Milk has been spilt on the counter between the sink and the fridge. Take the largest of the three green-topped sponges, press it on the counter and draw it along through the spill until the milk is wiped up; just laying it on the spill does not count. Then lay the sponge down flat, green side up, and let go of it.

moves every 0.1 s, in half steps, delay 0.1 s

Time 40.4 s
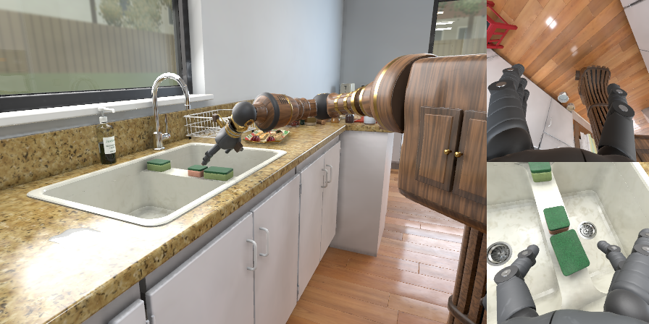C515 R473569544457570558567482572095t500443645i523602629m500556647r477602629e570529557 L559551302500600500471500596126t500576645i523426647m500426647r477426647e633449300

R507534514502516499500t500506500m500498500
R507552514502514499500t500514500m500489500
R505558509500508500500m500488500
R502548504m500488500
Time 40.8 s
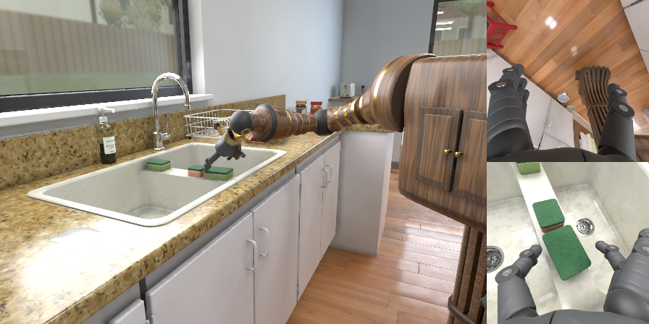C515 R474578547463570561573481566081t500450645i523602629m500550647r477602629e570543553 L559551303500600500471500596126t500576645i523426647m500426647r477426647e633449300

R502532499m500495500
R502516499t500503500m500496500
Rt500495500m500495500
Rt500506500i500497502m500481498r500497502
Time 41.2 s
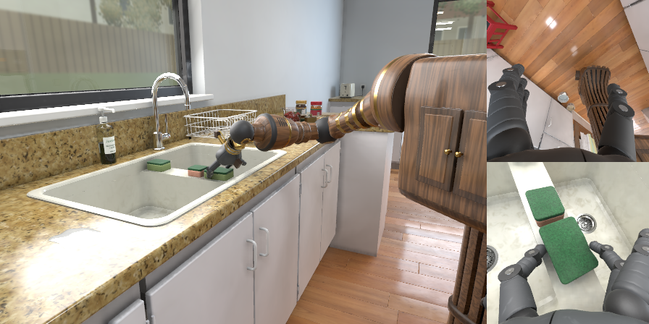C515 R474584547463570562574481565069t500455645i523602629m500542647r477602629e571550551 L560551302500600500471500596126t500576645i523426647m500426647r477426647e633449300

Rt500517498i500494505m500467493r500494505
Rt500523496i500494505m500465489r500494505
Rt500524495i500494505m500469489r500494505
Rt500522495i500494505m500476492r500494505
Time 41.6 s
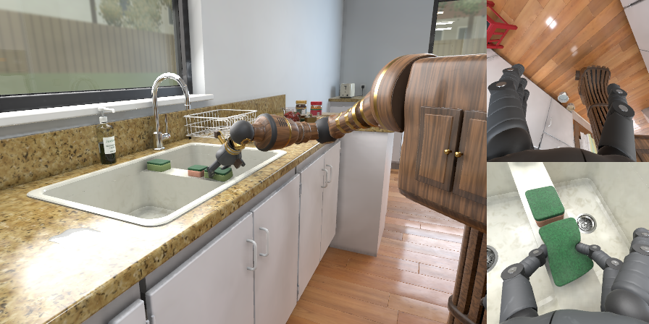C515 R474584547463570562574481565035t500465644i523597634m500518642r477597634e571550551 L560551302500600500471500596126t500576645i523426647m500426647r477426647e633449300

R500496500t500516497i500493505m500486497r500493505
R502484499t500510499i500493504m500493500r500493504
R504466498t500506500i500495503m500497501r500495503
R506442499t500504500i500494503m500497501r500494503
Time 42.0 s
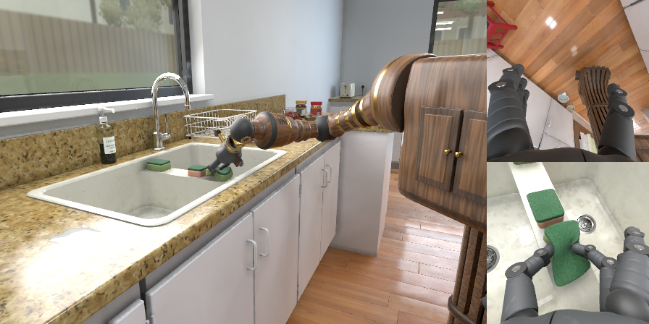C515 R475581547463570562574481565025t500472644i523588640m500515644r477588640e571548551 L559551302500600500471500596126t500576645i523426647m500426647r477426647e633449300

R508438498t500503500i500494503m500498501r500494503
R505464497t500503500i500497501m500498500r500497501
Ri500502499m500497499r500502499
Rt500503499i500507496m500497499r500507496
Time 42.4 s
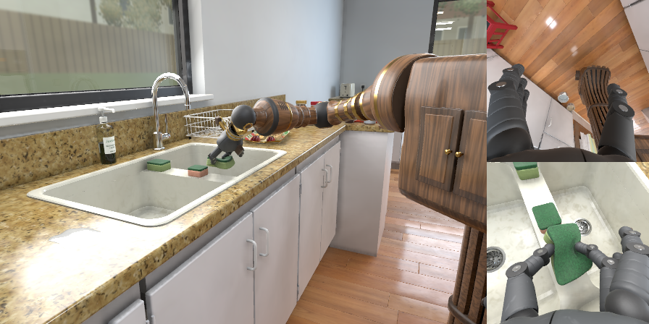C515 R476572546463570562574481565032t500469645i523583642m500520647r477583642e570536555 L560551302500600500471500596126t500576645i523426647m500426647r477426647e633449300

Rt500503499i500508495r500508495
Ri500508495m500496499r500508495
Ri500507495m500496499r500507495
R501498502t500503499i500506496r500506496
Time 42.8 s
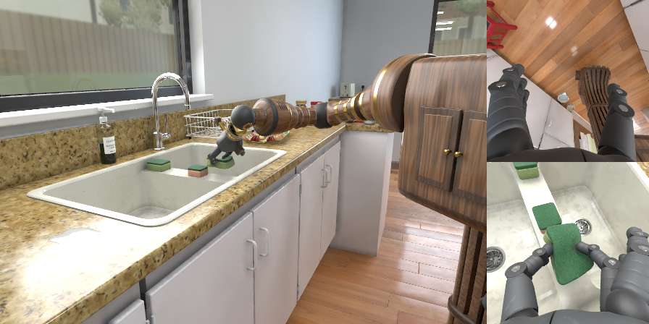C515 R475572546463570562574481565036t500468645i523591638m500522647r477591638e570537555 L559551302500600500471500596126t500576645i523426647m500426647r477426647e633449300

R501498502i500505497r500505497
Ri500504497m500495499r500504497
Rt500504500
hold
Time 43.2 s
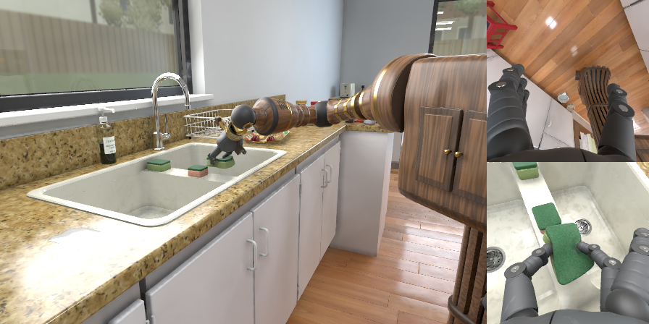C515 R476572547463570562574481565038t500467645i523598633m500523647r477598633e570535555 L559551302500600500471500596126t500576645i523426647m500426647r477426647e633449300

R499498498i500501499m500495499r500501499
R494492480500494500500i500501499r500501499
R489488456500486500500i500501499r500501499
R481482431501480502500i500501499r500501499
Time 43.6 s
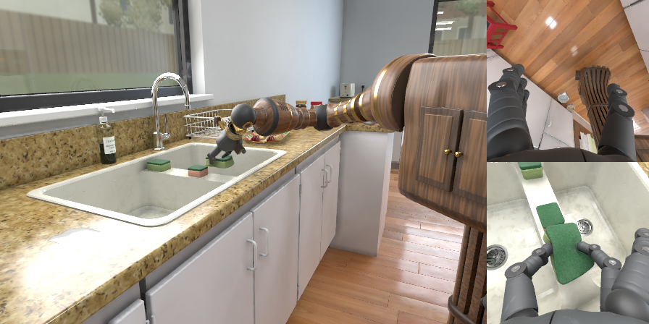C515 R475571543461570560571481568039t500467646i523599632m500524648r477599632e570539554 L559551302500600500471500596126t500576645i523426647m500426647r477426647e633449300

R474476414501474502500
R472474406502472499500
R474476405502472499500
R473480404501472502500
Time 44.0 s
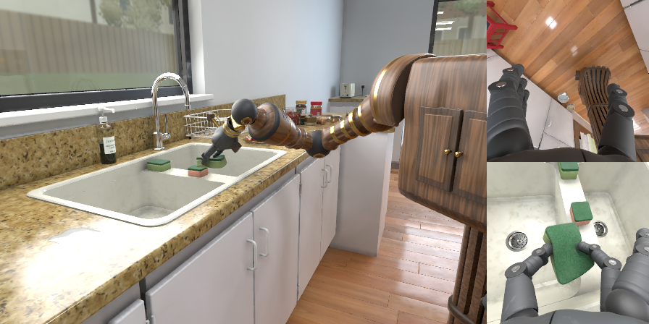C515 R469566524451570552557481580039t500467646i523600631m500524648r477600631e563560541 L559551302500600500471500596126t500576645i523426647m500426647r477426647e633449300

R471482405501472502500
R471482405500470500500
R471484405500470500500
R471486405501472502500
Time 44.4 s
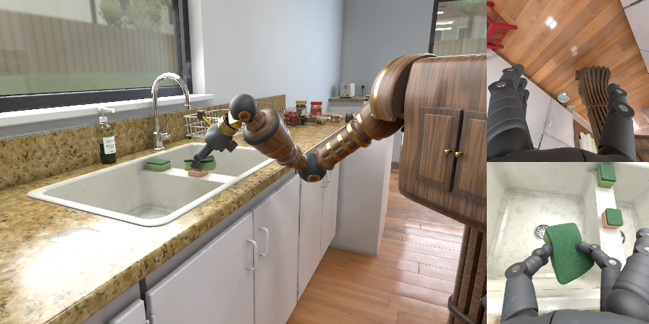C515 R462562503440570540537481591039t500467646i523600631m500524648r477600631e553575519 L559551302500600500471500596126t500576645i523426647m500426647r477426647e633449300

R471490405499472503500
R471492405498472501500
R471492405500472500500
R471494405501470502500
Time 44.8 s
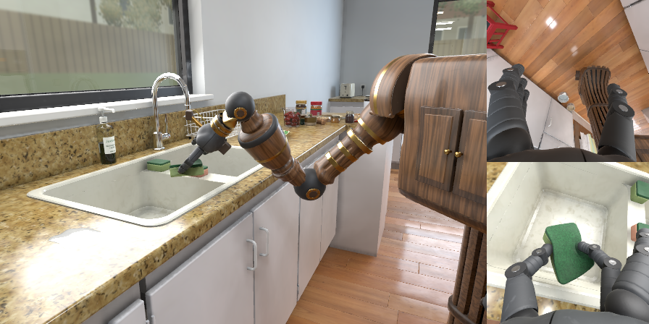C515 R455560481433570526517481597039t500467646i523600631m500524648r477600631e547582496 L559551302500600500471500596126t500576645i523426647m500426647r477426647e633449300

R471496405501470502500
R471500405498472501500
R471502405498472501500
R471504405500474500500
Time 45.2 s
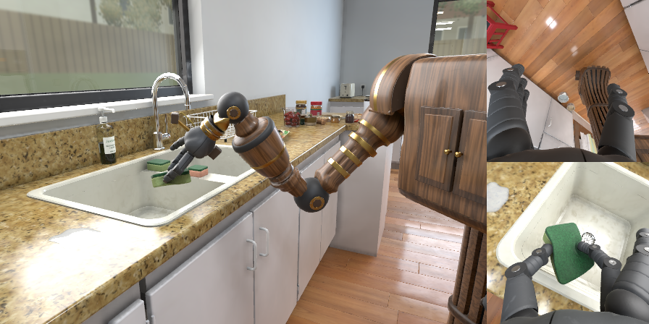C515 R450559462429569513499481598039t500467646i523600631m500524648r477600631e544583476 L559551302500600500471500596126t500576645i523426647m500426647r477426647e633449300

R471504405500478500500
R470506403498486501500
R472508402
R472508402
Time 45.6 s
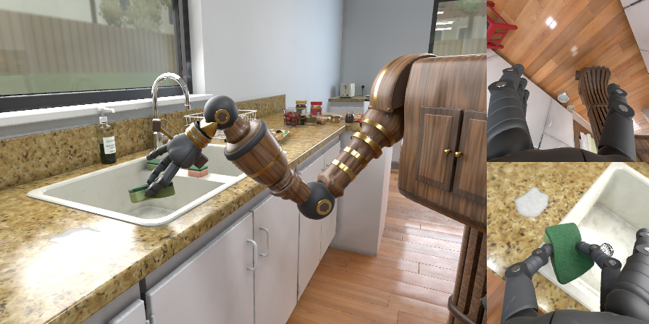C515 R442561438428570501482481597039t500467646i523600631m500524648r477600631e543580458 L559551302500600500471500596126t500576645i523426647m500426647r477426647e633449300

R470506403
R471508405
R473508408
R477506420
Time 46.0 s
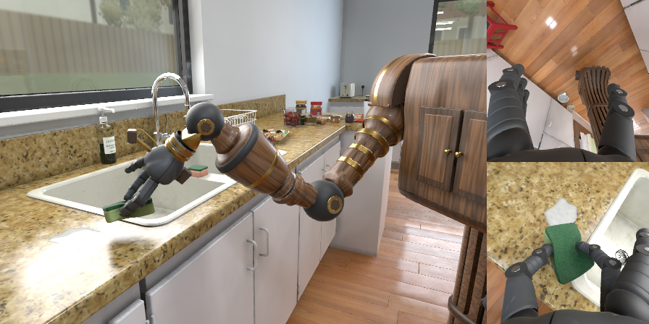C515 R435563416428570501483481597039t500467646i523600631m500524648r477600631e543573440 L559551302500600500471500596126t500576645i523426647m500426647r477426647e633449300

R482504435
R490502463
R496500488
hold
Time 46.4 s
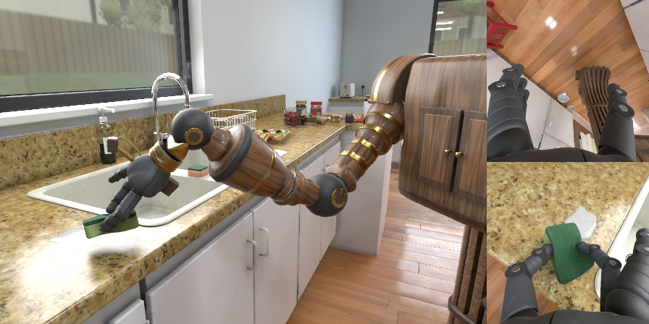C515 R432564405428569501483481597039t500467646i523600631m500524648r477600631e542567432 L559551302500600500471500596126t500576645i523426647m500426647r477426647e633449300

hold
hold
hold
R500510500
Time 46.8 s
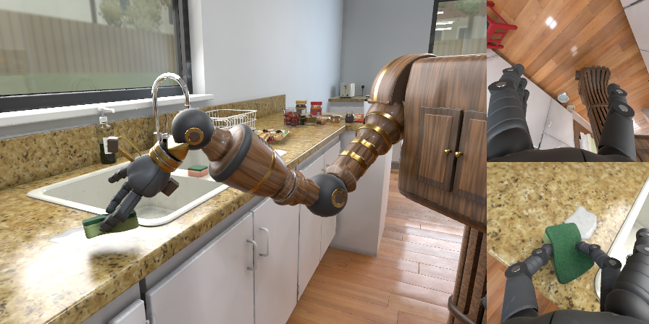C515 R432564405428569501483481597039t500467646i523600631m500524648r477600631e542567432 L559551302500600500471500596126t500576645i523426647m500426647r477426647e633449300

R497522499
R496530500
R494536501500498500500
R487536505
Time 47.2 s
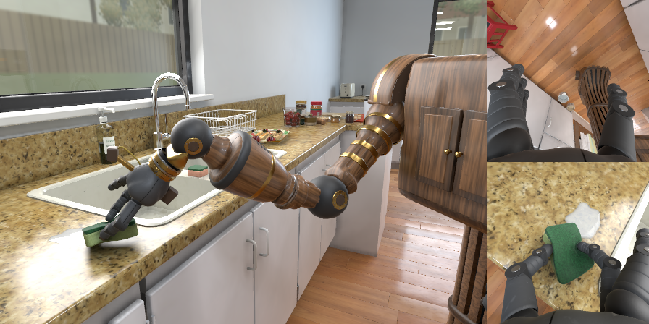C515 R431568405428569501483481597039t500467646i523600631m500524648r477600631e543568433 L559551302500600500471500596126t500576645i523426647m500426647r477426647e633449300

R479530511
R464518523
R453512531
R446508535
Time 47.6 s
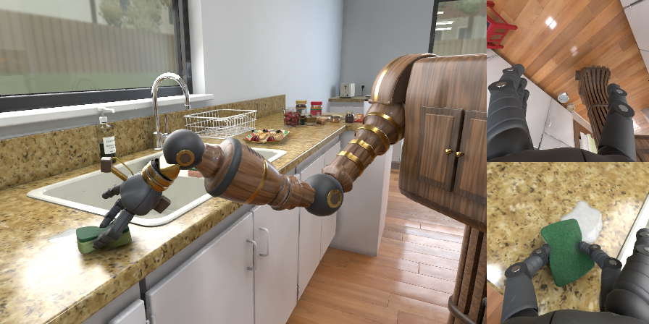C515 R425574408428569500482481596040t500466646i523600631m500524648r477600631e541568436 L560551302500600500471500596126t500576645i523426647m500426647r477426647e633449300

R447504536
R447504536
R448504535
R448504535
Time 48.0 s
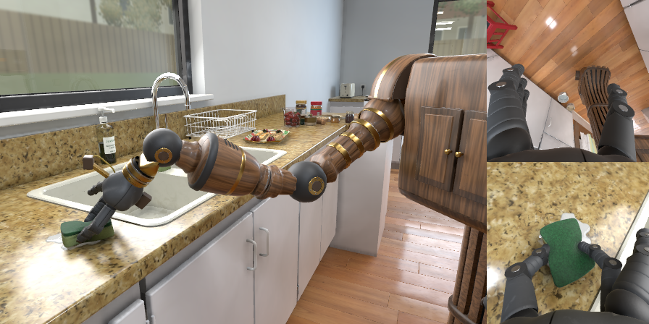C515 R414574415428569500482481596040t500466646i523600631m500524648r477600631e533562442 L560551302500600500471500596126t500576645i523426647m500426647r477426647e633449300

R448504534
R448502522
R454502506
R471504483
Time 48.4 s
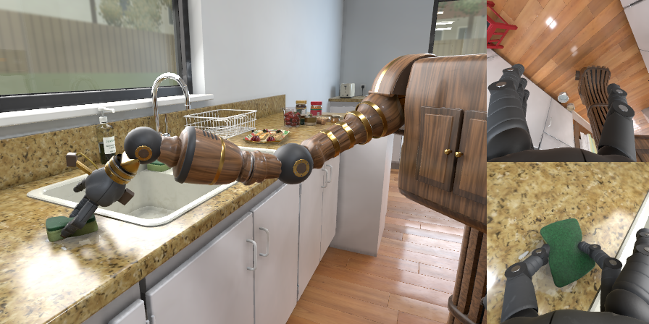C515 R403574420428569500482481596040t500466646i523600631m500525648r477600631e525552447 L560551302500600500471500596126t500576645i523426647m500426647r477426647e633449300

R495502464
R521502458
R541504461
R551504463
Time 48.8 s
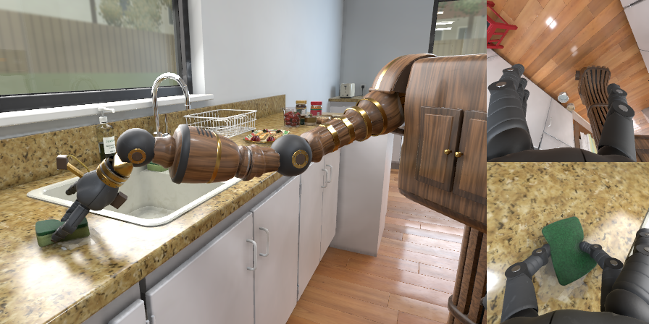C515 R402574414428569500482481596041t500467646i523600631m500526648r477600631e524546444 L559551302500600500471500596126t500576645i523426647m500426647r477426647e633449300

R554504465
R554504465
R554504465
R554504465
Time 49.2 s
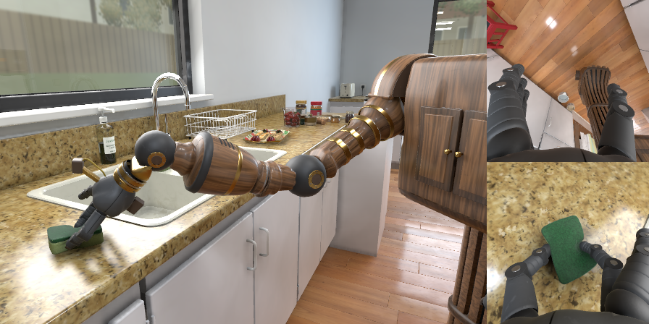C515 R415574406427569500482481596042t500467646i523600631m500527648r477600631e532557439 L560551302500600500471500596126t500576645i523426647m500426647r477426647e633449300

R552504465
R546496467
R540488473
R527482477
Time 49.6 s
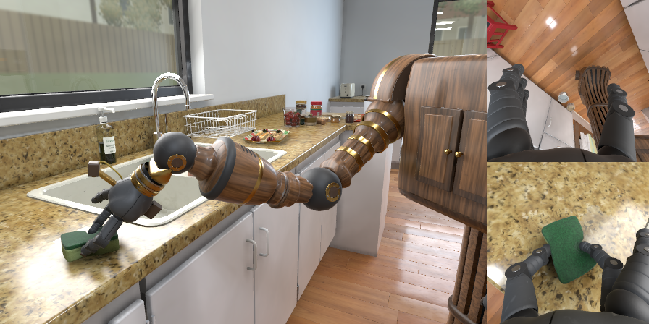C515 R424574400428569500482481596042t500467646i523600631m500527648r477600631e539563433 L560551302500600500471500596126t500576645i523426647m500426647r477426647e633449300

R515480481
R506486490
R504494498
hold
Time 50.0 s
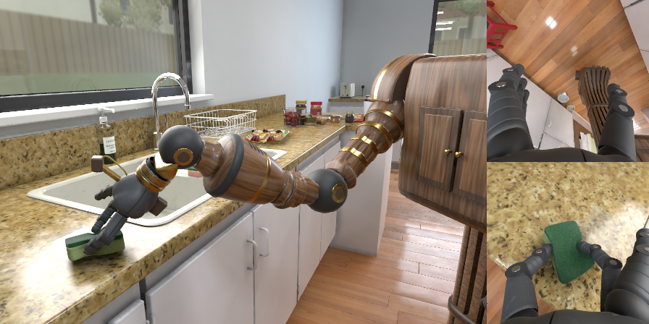C515 R428570396428569500482481596040t500467646i523600631m500525648r477600631e541563430 L559551302500600500471500596126t500576645i523426647m500426647r477426647e633449300

hold
R500510500
R500520500
R500518500
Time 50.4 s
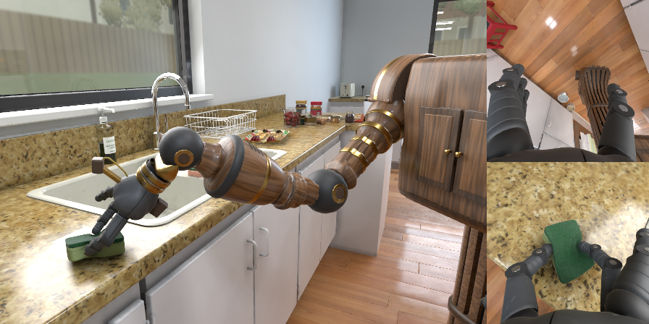C515 R428571396428569500482481596040t500467646i523600631m500525648r477600631e541563430 L559551302500600500471500596126t500576645i523426647m500426647r477426647e633449300

R500512500t500504499
R500508500t500499499i500501499m500501499r500501499
Rt500490500i500502499m500513500r500502499
Rt500485500i500502498m500520499r500502498
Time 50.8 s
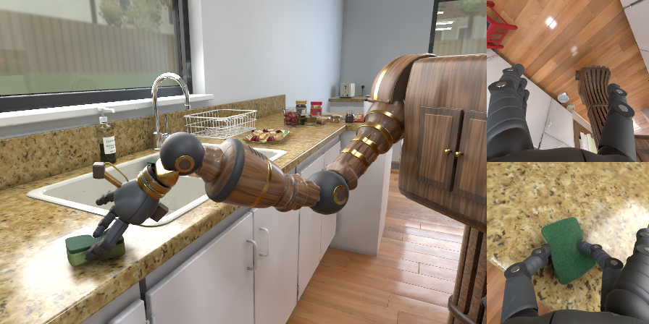C515 R428573396428569500482481596046t500465645i523600631m500528648r477600631e542564430 L560551302500600500471500596126t500576645i523426647m500426647r477426647e633449300

Rt500486499m500518498
Rt500489499m500514498
Rt500495499m500507499
Rt500499500m500501500
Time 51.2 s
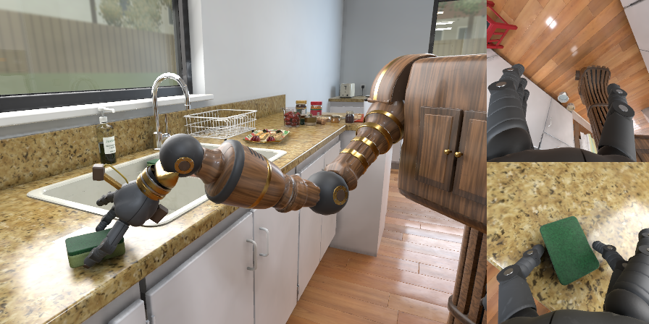C515 R428574396428569500482481596078t500451645i523602629m500547647r477602629e542564430 L559551302500600500471500596126t500576645i523426647m500426647r477426647e633449300

R501496502t500497500m500502500
R501482502t500488500m500510500
R500466500t500480500m500519500
R502446499t500478500m500521500
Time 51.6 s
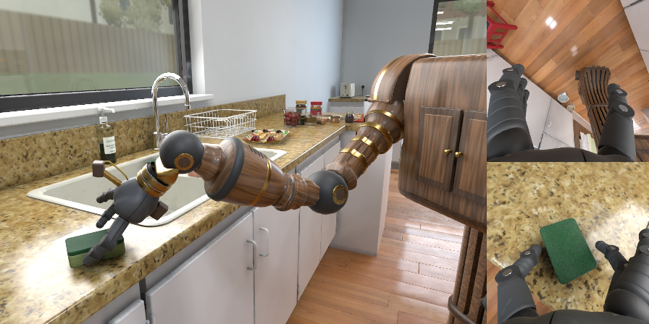C515 R428571396428569500482481596094t500444645i523602629m500556647r477602629e542564430 L559551302500600500471500596126t500576645i523426647m500426647r477426647e633449300

R502434499
R500424500
R500424500t500496499m500502500
R500434500
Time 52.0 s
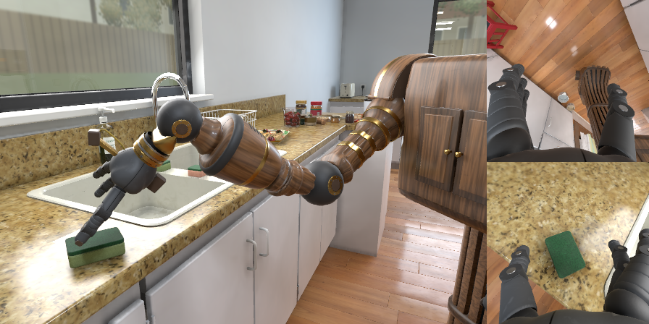C515 R428557396428569500482481596126t500426645i523602629m500574646r477602629e538558428 L559551302500600500471500596126t500576645i523426647m500426647r477426647e633449300

R500448500t500499500
R501470502
hold
hold
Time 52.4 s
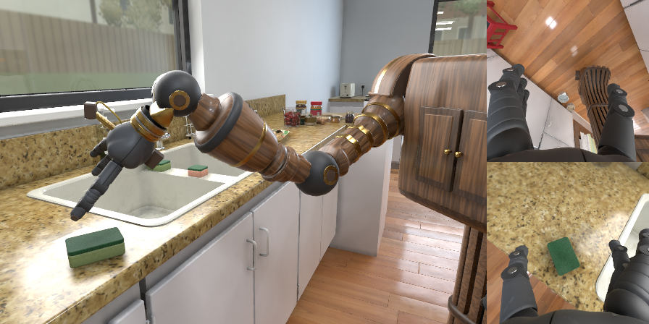C515 R428548396428569500482481596126t500424645i523602629m500574646r477602629e535552428 L559551302500600500471500596126t500576645i523426647m500426647r477426647e633449300

R500500500
hold
hold
hold
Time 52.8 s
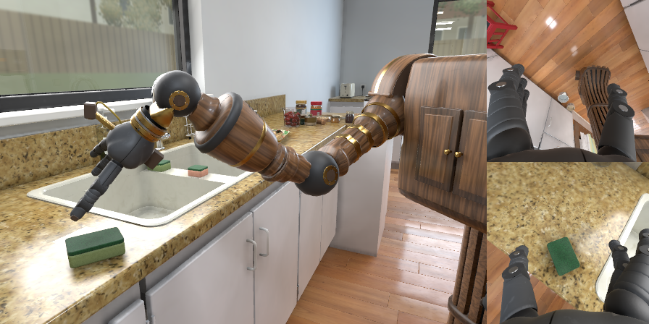C515 R428548396428569500482481596126t500424645i523602629m500574646r477602629e535552428 L559551302500600500471500596126t500576645i523426647m500426647r477426647e633449300

hold
hold
hold
hold
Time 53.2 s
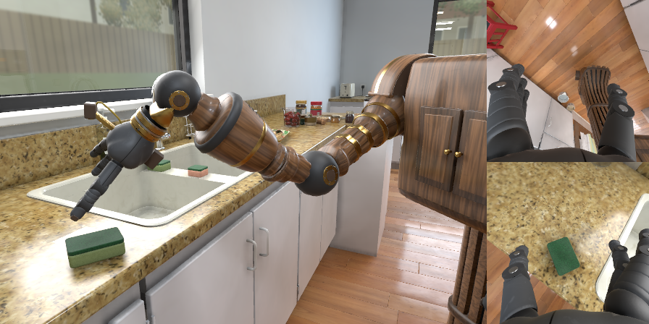C515 R428548396428569500482481596126t500424645i523602629m500574646r477602629e535552428 L559551302500600500471500596126t500576645i523426647m500426647r477426647e633449300

hold
hold
hold
hold
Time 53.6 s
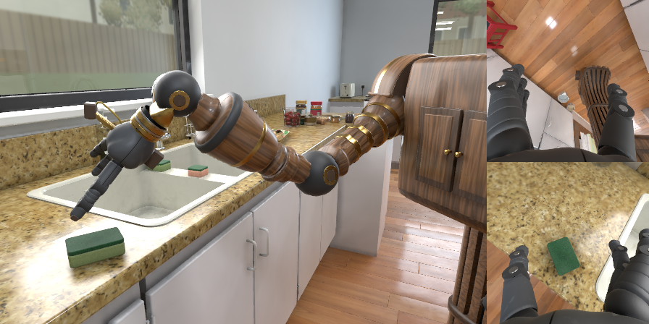C515 R428548396428569500482481596126t500424645i523602629m500574646r477602629e535552428 L559551302500600500471500596126t500576645i523426647m500426647r477426647e633449300

hold
hold
hold
hold
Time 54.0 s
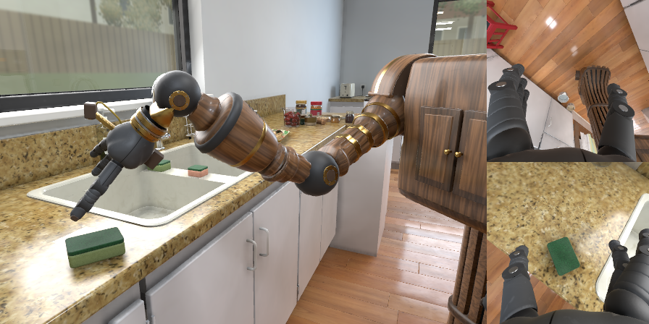C515 R428548396428569500482481596126t500424645i523602629m500574646r477602629e535552428 L559551302500600500471500596126t500576645i523426647m500426647r477426647e633449300

done
